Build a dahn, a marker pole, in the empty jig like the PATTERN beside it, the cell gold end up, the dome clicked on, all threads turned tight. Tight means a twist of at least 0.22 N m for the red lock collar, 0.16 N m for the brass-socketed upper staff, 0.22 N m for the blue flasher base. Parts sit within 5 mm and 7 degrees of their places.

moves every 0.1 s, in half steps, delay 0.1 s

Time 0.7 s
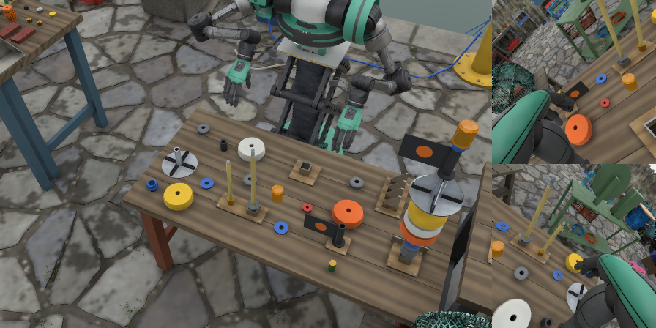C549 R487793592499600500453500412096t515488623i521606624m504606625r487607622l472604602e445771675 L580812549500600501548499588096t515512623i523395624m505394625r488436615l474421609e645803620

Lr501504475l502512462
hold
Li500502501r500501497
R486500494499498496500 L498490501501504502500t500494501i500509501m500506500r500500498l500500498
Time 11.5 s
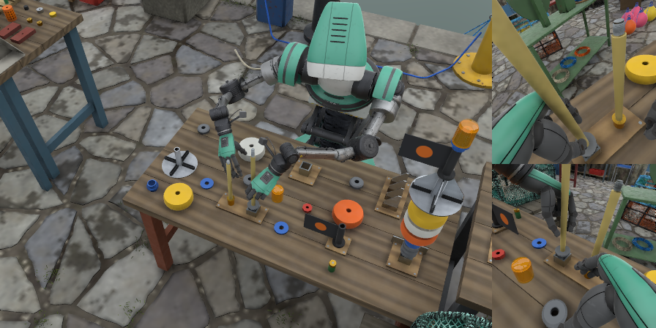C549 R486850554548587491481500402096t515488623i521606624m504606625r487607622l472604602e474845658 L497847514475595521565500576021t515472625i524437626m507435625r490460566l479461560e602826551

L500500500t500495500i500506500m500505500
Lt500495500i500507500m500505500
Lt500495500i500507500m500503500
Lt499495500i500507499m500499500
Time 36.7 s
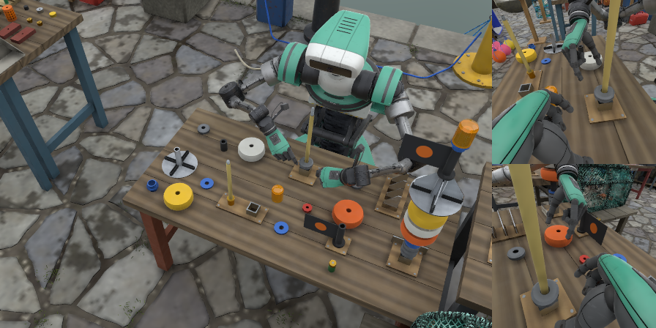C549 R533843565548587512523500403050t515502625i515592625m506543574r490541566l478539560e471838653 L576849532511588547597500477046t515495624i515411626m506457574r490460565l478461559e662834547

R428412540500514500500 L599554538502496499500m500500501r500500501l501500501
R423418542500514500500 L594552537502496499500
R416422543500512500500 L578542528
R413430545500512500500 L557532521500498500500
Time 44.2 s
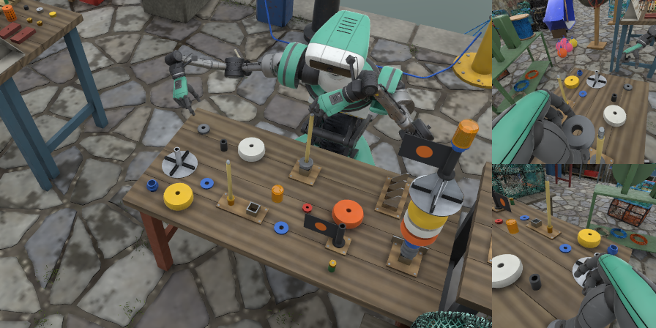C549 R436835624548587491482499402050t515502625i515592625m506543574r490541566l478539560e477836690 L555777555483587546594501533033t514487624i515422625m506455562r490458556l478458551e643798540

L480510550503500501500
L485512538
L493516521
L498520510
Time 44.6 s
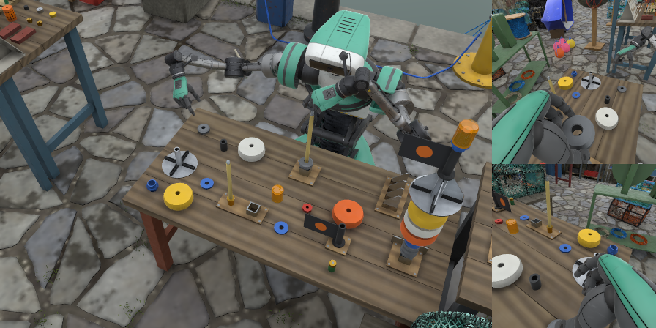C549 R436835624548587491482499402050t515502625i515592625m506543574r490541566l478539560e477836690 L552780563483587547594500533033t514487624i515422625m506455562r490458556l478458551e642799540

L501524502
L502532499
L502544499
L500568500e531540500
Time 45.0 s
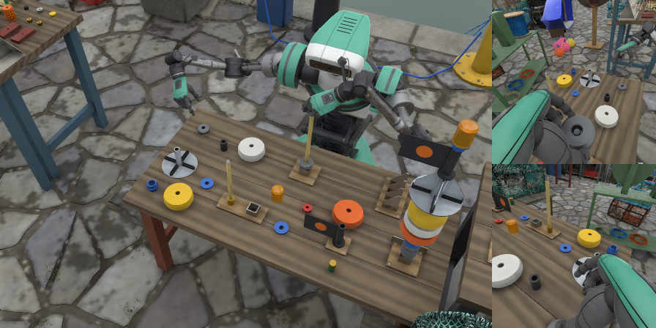C549 R436835624548587491482499402050t515502625i515592625m506543574r490541566l478539560e477836690 L552788564483587547594500533033t514487624i515422625m506455562r490458556l478458551e645805539

L502590499e539550503
L503600501e539556508
L501600502e538554510
L501600502e537550513
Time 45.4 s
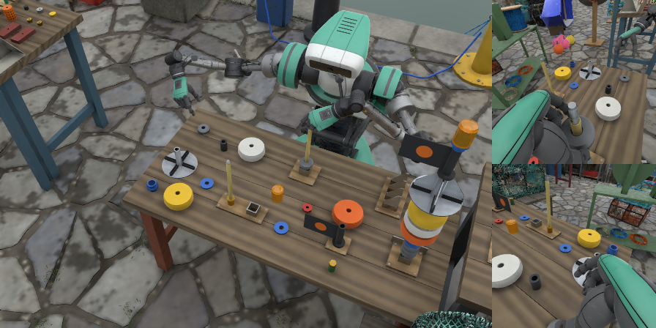C549 R436835624548587490482499402050t515502625i515592625m506543574r490541566l478539560e477836690 L552809564483587547594501533033t514487624i515422625m506455562r490458556l478458551e653816541

L500602500502502499500e537550516
L500600500e533546517
L501600502500500500500e534542519
L501602502
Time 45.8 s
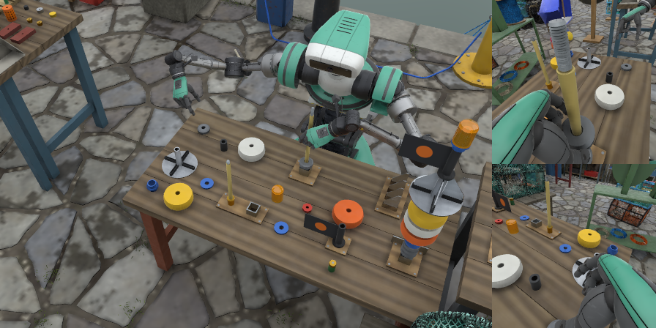C549 R436835624548587491482499402050t515502625i515592625m506543574r490541566l478539560e477836690 L552829564483586548595500533033t514487624i515422625m506455562r490458556l478458551e659824544

L500598500
L503586501
L503568501
L500546500
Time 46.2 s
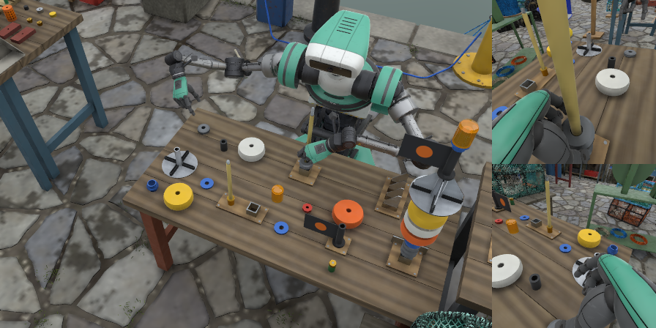C549 R436835624548587491482499402050t515502625i515592625m506543574r490541566l478539560e477836690 L552850564483586548594500533033t514487624i515422625m506455562r490458556l478458551e664833548

L500532500t503481497i502518497r500499500
L500514500t501494500i501506500
Lt500501500i500499500r500501500
Lt499501500i500499500r500501500
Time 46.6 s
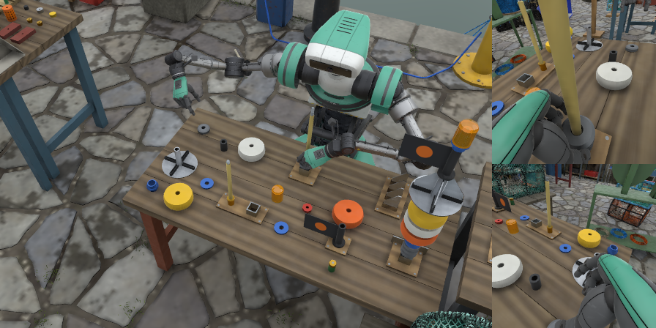C549 R436835624548587491482499402050t515502625i515592625m506543574r490541566l478539560e477836690 L552856564483586547594500533036t515488625i515420625m506455562r490458556l478458551e666835550

Lt499502500i500499500
Lt499502500i500498500
Lt500505500i500494500m500500502r500500501l500501501
Lt500505500i500493500m500501506r500502503
Lm500502507r500501506l501502505
R500502500 L502496499m500501507r500501504l500501504
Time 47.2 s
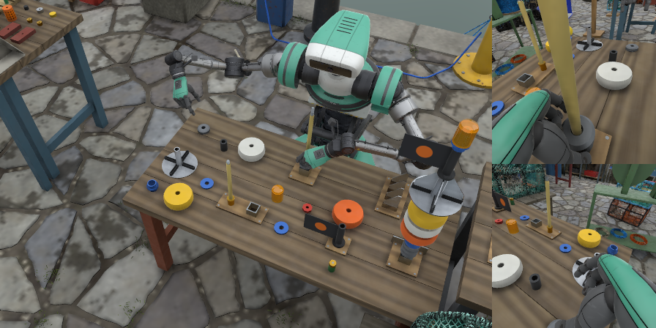C549 R436835624548587491482499402050t515502625i515592625m506543574r490541566l478539560e477836690 L552856564483586547594500533043t514493625i515414625m506456565r490459557l478459552e666835550

R497522504500498500500 L507488483t500505500i500495500m500500506r500500503l501502504
R492548506500494500500 L514478464t501500500i500501500m500499505r500500505l500501505
R487576509500490500500 L523472447500496500500i500501500r500500502l500500502
R484594508500484500500 L533468435500492500500r500500502l500500502
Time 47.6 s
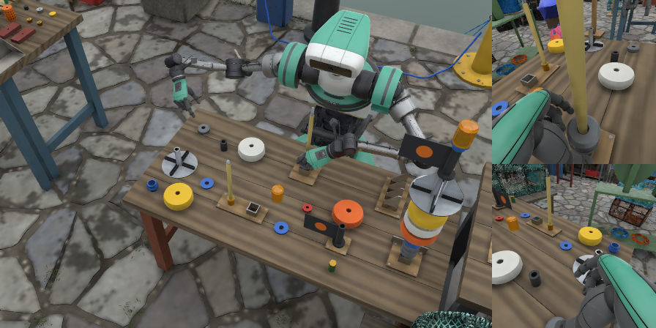C549 R435840625548587492484499401050t515502625i515592625m506543574r490541566l478539560e477837690 L554854560483587547594500533048t515497625i515410625m506457573r490460563l479461557e667834550

R486592507500470500500 L547468423500482500500r500500502l501500501e546468513
R488576503501458502500e475464481 L560472417500472500500
R495546503501454502500e468444480 L568474416500466500500
R499524503499456503500e471442476 L569474417500466500500
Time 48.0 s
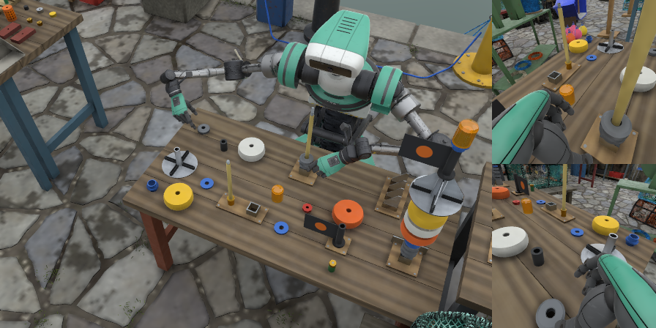C549 R432859626549587502505500400050t515502625i515592625m506543574r490541566l478539560e476836687 L563847544477587544589500545045t515495625i515412625m506456574r490460566l479461559e676828552

R502510504499464503500e479456479 L567472418499466498500
R503506505498474501500e489478481 L567472418499466498500
L566474417499466498500
R503502501500496500500 L566472416499468498500
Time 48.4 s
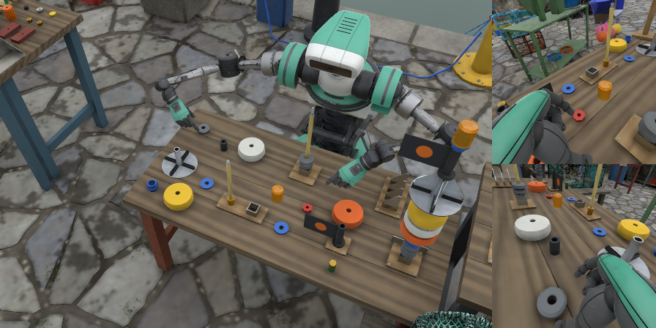C549 R432863628546588515532499405050t515502625i515592625m506543574r490541566l478539560e471827683 L578842526467587537575500567045t515495625i515412625m506456574r490460566l479461559e686821559

R503502501 L562476423499470498500
L555478431499472498500
L543482446500478500500
L529488464498484501500
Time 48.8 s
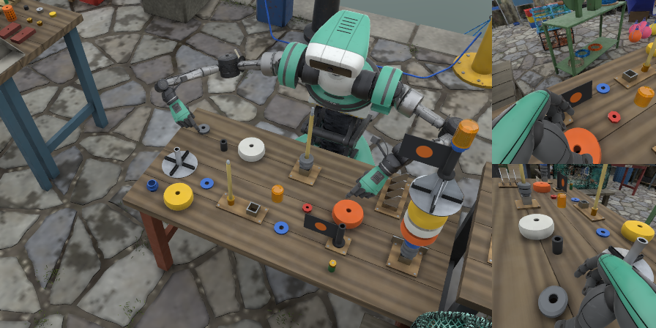C549 R432864628546588516533499406050t515502625i515592625m506543574r490541566l478539560e471827682 L591837508460587528557499582045t515495625i515412625m506456574r490460566l479461559e691817562

L515494481
hold
hold
hold
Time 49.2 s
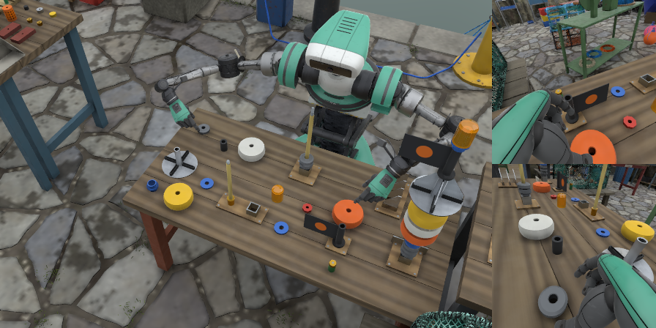C549 R432864628546588516533499406050t515502625i515592625m506543574r490541566l478539560e471827682 L595835503458587525551500586045t515495625i515412625m506456574r490460566l479461559e692816563

hold
R512516505
R523532511502502499500t500502500i500497500
R529542513t500504500i500495500
R526542512i500495500
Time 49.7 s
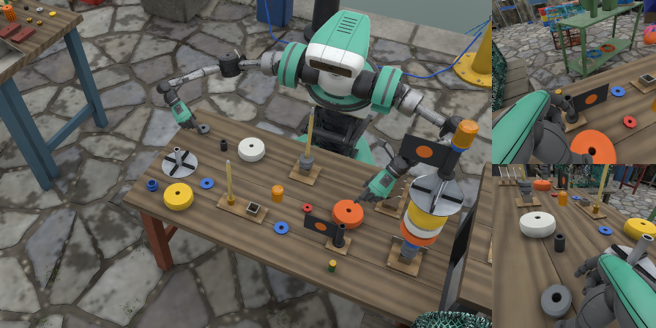C549 R435868629546587516533500405049t515503625i515590625m506543574r490541566l478539560e473829687 L595835503458587525552500586045t515495625i515412625m506456574r490460566l479461559e692816563

R520536510t500504500i500495500
R514526506t500504500i500495500
R508514503t500504500i500495500
Rt500504500i500499500
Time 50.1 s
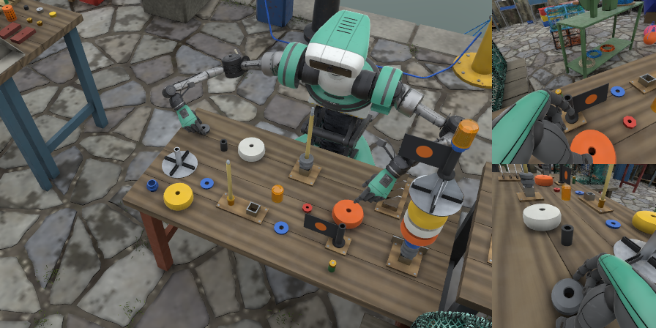C549 R439875631546587516533500405042t515507625i515585625m506543574r490541566l478539560e475833689 L595835503458587525552500586045t515495625i515412625m506456574r490460566l479461559e692816563

Rt500503500i500501500
Rt500503500i500501500
Rt500503500
Rt500503500
Rt500503500
Rt500503500
Rt500499500
Rt501507499i501491500m500500499r500500499l501500499
Rt501516498i501482499m500500497r500500497l501500497
Rt502523496i502476497
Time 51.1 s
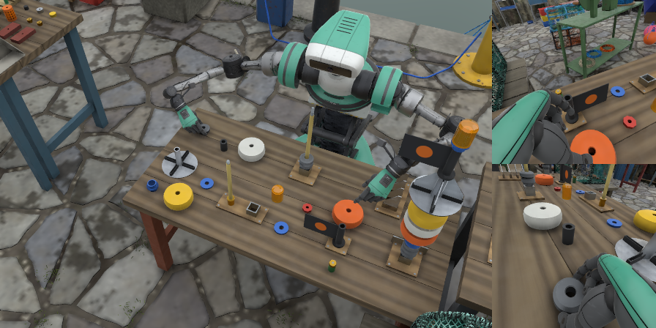C549 R439876631546587516533500405034t515514624i515583626m506544573r490541566l479539559e475833690 L595835503458587525552500586045t515495625i515412625m506456574r490460566l479461559e692816563

Rm500500497r500500497
Rt502524495i502476496m500500497r500500497l501500497
R500496500m500500497
R501476497t502524495m500500497r500500497
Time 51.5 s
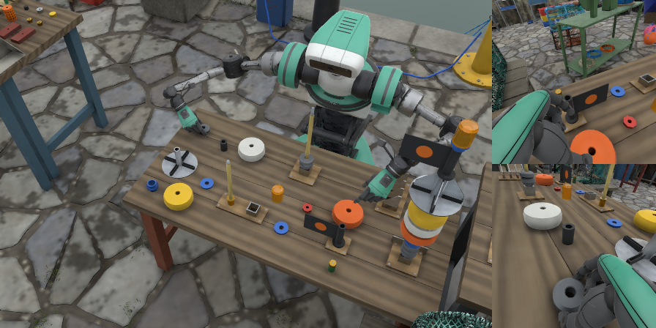C549 R439876631546587516533500406032t515515624i515581626m506544570r490540562l479539556e475833690 L595835503458587525552500586045t515495625i515412625m506456574r490460566l479461559e692816563

R504452489m500500497r500500497l500500498
R515436462
R525430432m500500497r500501497l500501498e482466486
R533430413
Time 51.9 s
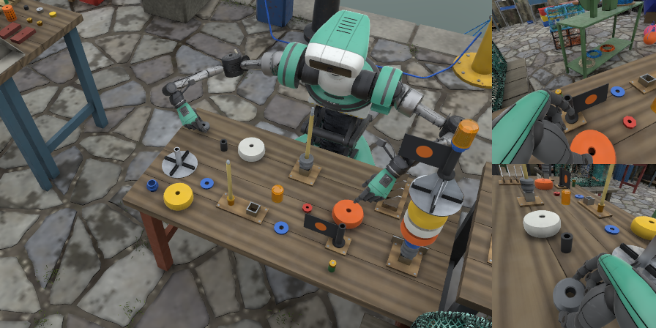C549 R441866625546587516533500406032t515515624i515582626m506544566r491540559l479539553e473829688 L595835503458587525551500586045t515495625i515412625m506456574r490460566l479461559e692817563

R538432406
R544430407498500501500m500501498r499501499l500501499
R548428412
R555426417 L501500502
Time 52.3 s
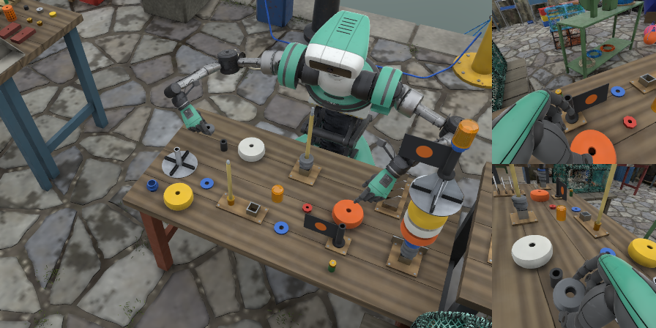C549 R450852606545587517533501406032t515516624i515582626m506544563r490542557l479541552e469823681 L595835503458587525551500586045t515495625i515412625m506456574r490460566l479461559e692817563

R562424423r500501499l500501499
R568420434
R574418442
R579418452
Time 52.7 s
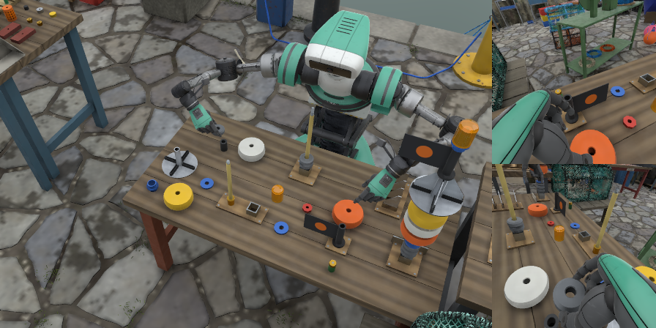C549 R462838592545588517533501406033t515516624i515582626m506545563r490542556l478542551e468826673 L594835503458587525552500586045t515495625i515412625m506456574r490460566l479461559e692817563

R583420460
R588422466
R591422471
R591422473
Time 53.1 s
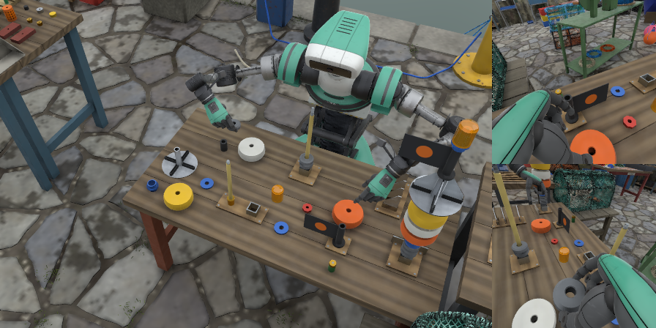C549 R479821582545588516533501406033t515516624i515582626m506545563r490542556l478542551e467826663 L595835503458587525552500586045t515495625i515412625m506456574r490460566l479461559e692817563

R592422475
R593424477
R592426475
R593428472
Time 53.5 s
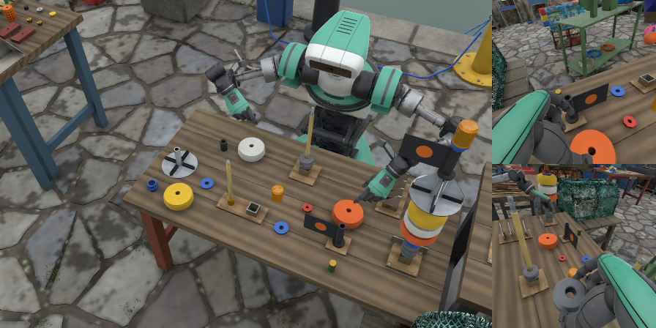C549 R502803576545588516533500405033t515516624i515582626m506545563r490542556l478542551e468822646 L595835503458587525552500586045t515495625i515412625m506456574r490460566l479461559e692817563

R593428468
R592428464
R590430461
R584436459500498500500
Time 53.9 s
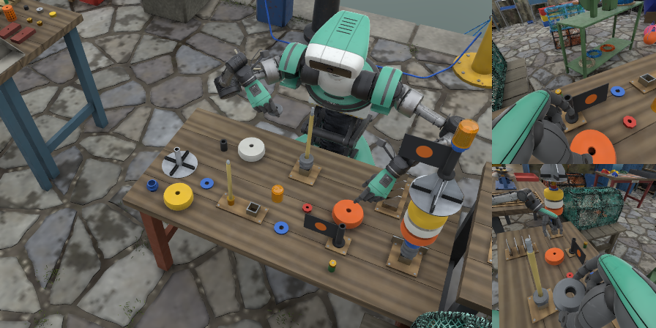C549 R522788569545588516532500405033t515516624i515582626m506545563r490542556l478542551e473812627 L595835503458587525552500586045t515495625i515412625m506456574r490460566l479461559e692817563

R574442460e537446440
R558454467
R539468479499502498500
R519484489
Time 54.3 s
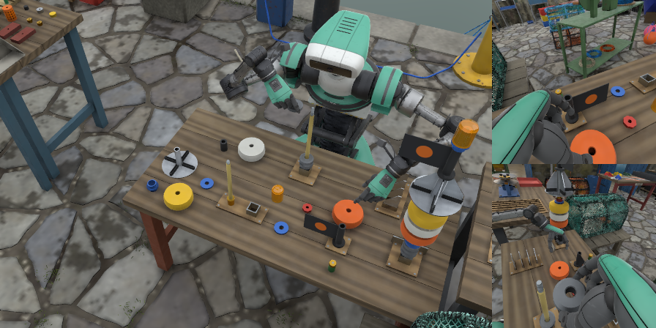C549 R537777561545588517533501406033t515516624i515582626m506545563r490542556l478542551e480803617 L595835503458587525552500586045t515495625i515412625m506456574r490460566l479461559e692816563

hold
hold
hold
hold
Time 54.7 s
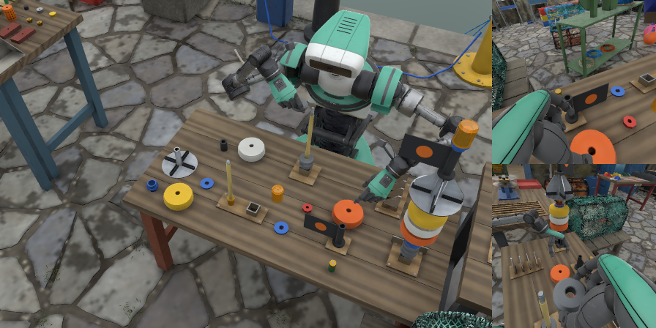C549 R538776559546587516533501406033t515516624i515582626m506545563r490542556l478542551e481803616 L595835503458587525552500586045t515495625i515412625m506456574r490460566l479461559e692816563

hold
R519500511
R540504518499500498500
R551506522
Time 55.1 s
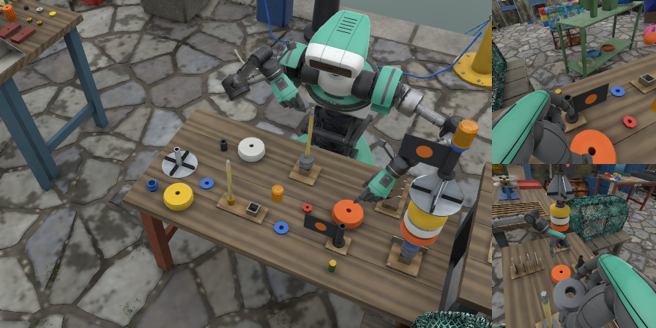C549 R542777561546587516533500405033t515516624i515582626m506545563r490542556l478542551e481803616 L595835503458587525552500586045t515495625i515412625m506456574r490460566l479461559e692816563

R549506523499500498500
R537510517
R526514512499500498500
R514518506
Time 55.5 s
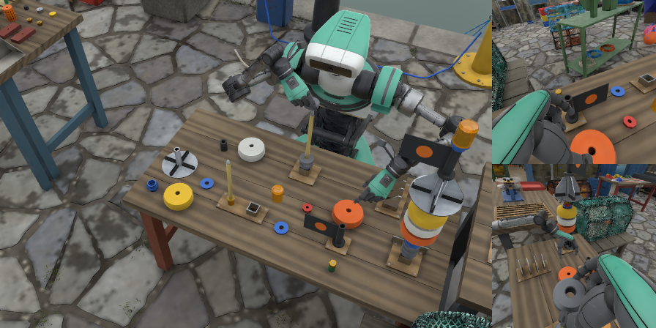C549 R550780565547587516533499405033t515516624i515582626m506545563r490542556l478542551e481805616 L595835503458587525552500586045t515495625i515412625m506456574r490460566l479461559e692816563

R504520503
R498526501
R499534503
R501556502
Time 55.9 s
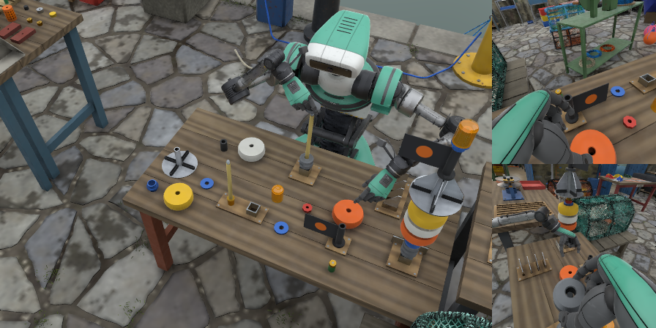C549 R551785565547587516533499405033t515516624i515582626m506545563r490542556l478542551e480809617 L595835503458587525552500586045t515495625i515412625m506456574r490460566l479461559e692816563

R500578500
R499592498e481558538
R500596500
R501598502
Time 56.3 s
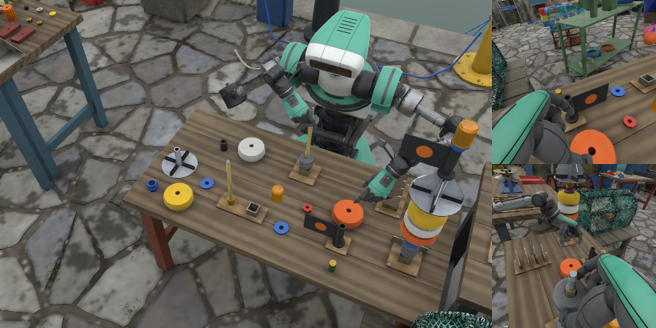C549 R551803565547587516533499405033t515516624i515582626m506545563r490542556l478542551e477819622 L595835503458587525552500586045t515495625i515412625m506456574r490460566l479461559e692816563

R498598501
R500598500
R501598502
R500598500
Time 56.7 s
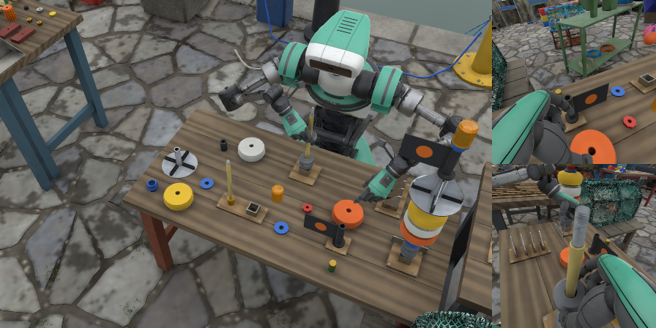C549 R551825565547587516533499406033t515516624i515582626m506545563r490542556l478542551e475831632 L595835503458587525552500586045t515495625i515412625m506456574r490460566l479461559e692816563

R498594501
R501580502
R501564502e499518530
R500544500e497510521
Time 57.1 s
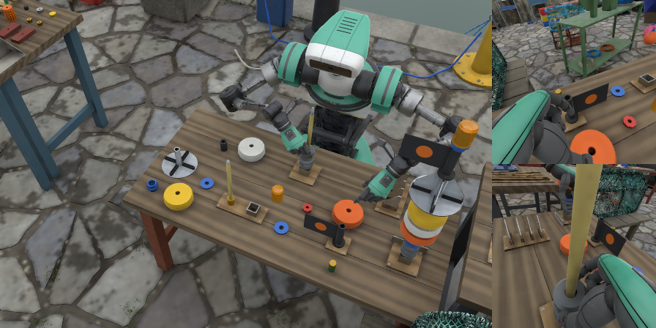C549 R551846565547587516533499406033t515516624i515582626m506545563r490542556l478542551e475841642 L595835503458587525552500586045t515495625i515412625m506456574r490460566l479461559e692816563

R498530501t501518497i502482497
R500514500t500506500i500494500
Rt500499500i500501500
R500498500t500499500i500501500
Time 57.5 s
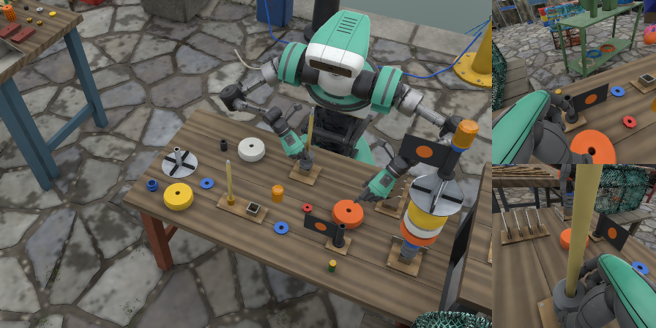C549 R551850565547587516533499406036t515514625i515584626m506545563r490542556l478542551e475842644 L595835503458587525552500586045t515495625i515412625m506456574r490460566l479461559e692816563

Rt500499500i500502500
Rt500498500i500502500
Rt500493500i500505500m500500502r500499501l500499501
Rt500492500i500505500m500499506r500497503
Rt500494500i500503500r500498506l501498505
R497496499t500496500i500501500m500500506l500499504
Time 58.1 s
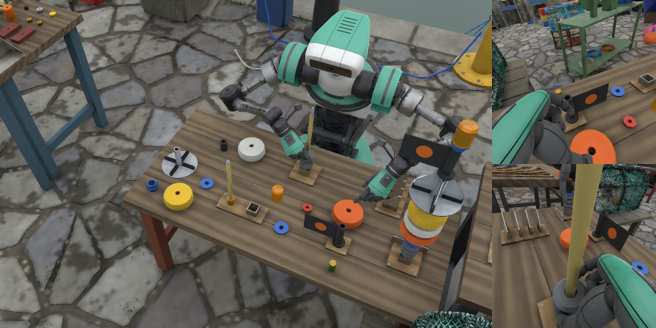C549 R551850565547587516533499406045t515507625i515589626m506544566r490540558l478541552e475842644 L595835503458587525552500586045t515495625i515412625m506456574r490460566l479461559e692816563

R479488494t500495500i500503500m500500506l500500504
R459478484t500501500i500499500m500500505r500500505l500499505
R443474466500504500500t500506500i500495500r500500504l501499504
R439478443500510500500t500501500i500499500
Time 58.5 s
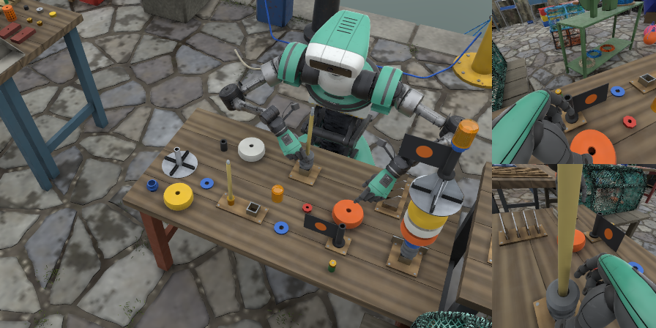C549 R545847562547587516533499405048t515504625i515589626m506544573r490540564l478539558e474840644 L595835503458587525552500586045t515495625i515412625m506456574r490460566l479461559e692816563

R442488417499518503500t500503500i500497500
R449496400499526503500t500499500i500501500
R455504390499530503500
R461510388500532504500t500499500
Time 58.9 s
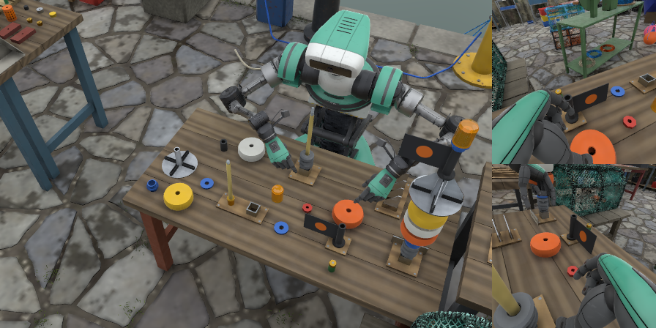C549 R534845546548587510521500402043t515507625i515587626m506544574r490540566l479539559e476839636 L595835503458587525551500586045t515495625i515412625m506456574r490460566l479461559e692816563

R466522390500534504500e525490441
R470534392499534503500e529492446
R471548394497528504500e536498447
R471556400497522504500
